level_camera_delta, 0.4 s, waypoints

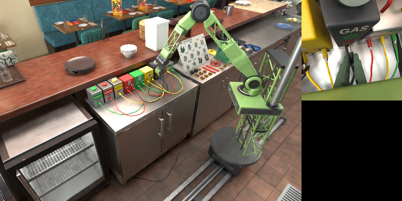R 80 975 1629, -4 88 47, 73 -30 62, 12. Base. Camera 1913, -1 61 79, 100 1 0

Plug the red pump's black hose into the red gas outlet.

R497498503500500500494 B500500500
